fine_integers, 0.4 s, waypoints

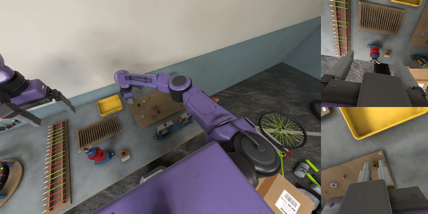R 630 -62 27, 0 0 -100, 99 -15 0, 20. L 443 201 312, 0 0 -100, 0 -100 0, 94. Base. Head -27 55. Camera 115 -33 622, 52 -26 -82, -45 -89 0
62970,-6201,2680,-23818,-20414,-7,2036,44256,20127,31216,-31414,7,-3,9400,0,0,0,-4700,9535

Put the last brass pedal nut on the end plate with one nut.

63001,-6262,1418,-23820,-20417,-22,2036,44264,20125,31213,-31413,8,-4,9400,8,4,2,-4704,9528
